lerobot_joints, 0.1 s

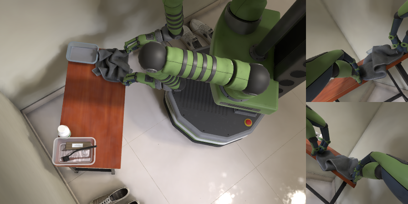R joints -31 78 -16 125 4 -89 -1, 560 20 546, 58 24 -78, 73 29 62, 0, tips 14 43 145, 23 53 144, 5 56 143. L joints 0 72 -8 136 5 -105 -10, 535 195 546, 62 5 -78, -78 -6 -62, 1, tips 15 -35 146, 22 -52 143, 6 -49 144. Torso joints 284. Camera 477 773 1915, -5 -35 -94, -98 -17 12
{"right_j1.pos": -30.8, "right_j2.pos": 77.9, "right_j3.pos": -16.1, "right_j4.pos": 125.2, "right_j5.pos": 4.4, "right_j6.pos": -89.4, "right_j7.pos": -1.1, "right_grip.pos": 0, "right_thumb_x.pos": 14.0, "right_thumb_y.pos": 43.1, "right_thumb_z.pos": 144.8, "right_index_x.pos": 22.9, "right_index_y.pos": 53.1, "right_index_z.pos": 143.6, "right_middle_x.pos": 5.5, "right_middle_y.pos": 55.7, "right_middle_z.pos": 142.9, "left_j1.pos": 0.1, "left_j2.pos": 72.4, "left_j3.pos": -8.3, "left_j4.pos": 135.9, "left_j5.pos": 5.3, "left_j6.pos": -105.2, "left_j7.pos": -10.0, "left_grip.pos": 1, "left_thumb_x.pos": 14.6, "left_thumb_y.pos": -34.6, "left_thumb_z.pos": 145.9, "left_index_x.pos": 22.2, "left_index_y.pos": -52.0, "left_index_z.pos": 143.0, "left_middle_x.pos": 5.5, "left_middle_y.pos": -49.5, "left_middle_z.pos": 144.3, "t1.pos": 284.3}

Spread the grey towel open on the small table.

{"right_j1.pos": -33.4, "right_j2.pos": 69.0, "right_j3.pos": -16.1, "right_j4.pos": 128.0, "right_j5.pos": 5.4, "right_j6.pos": -72.3, "right_j7.pos": -2.4, "right_grip.pos": 0, "right_thumb_x.pos": 16.8, "right_thumb_y.pos": 59.4, "right_thumb_z.pos": 141.8, "right_index_x.pos": 20.7, "right_index_y.pos": 42.0, "right_index_z.pos": 139.0, "right_middle_x.pos": 5.4, "right_middle_y.pos": 51.2, "right_middle_z.pos": 141.1, "left_j1.pos": -1.0, "left_j2.pos": 61.9, "left_j3.pos": -7.1, "left_j4.pos": 140.2, "left_j5.pos": 7.9, "left_j6.pos": -89.0, "left_j7.pos": -11.8, "left_grip.pos": 0, "left_thumb_x.pos": 16.5, "left_thumb_y.pos": -52.8, "left_thumb_z.pos": 143.8, "left_index_x.pos": 20.8, "left_index_y.pos": -43.1, "left_index_z.pos": 139.2, "left_middle_x.pos": 5.3, "left_middle_y.pos": -41.7, "left_middle_z.pos": 140.5, "t1.pos": 284.0}
